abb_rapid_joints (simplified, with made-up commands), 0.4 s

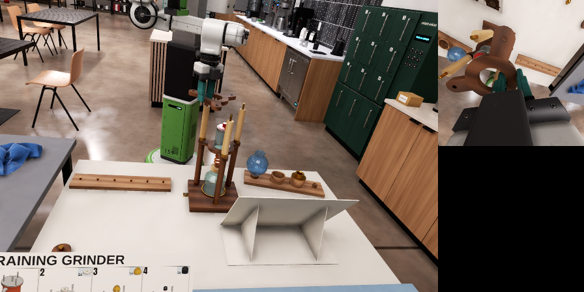R joints -116 86 84 104 -87 -97 -47, 528 394 473, 0 0 -100, 86 -51 0, 26. Torso joints 606. Base. Camera 1464 766 818, -85 -26 -47, -37 92 15
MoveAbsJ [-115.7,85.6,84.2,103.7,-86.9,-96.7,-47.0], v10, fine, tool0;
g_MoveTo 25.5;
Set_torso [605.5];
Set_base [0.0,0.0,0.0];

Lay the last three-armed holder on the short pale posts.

MoveAbsJ [-117.4,85.3,84.2,103.0,-86.5,-96.7,-44.5], v30, fine, tool0;
g_MoveTo 0.0;
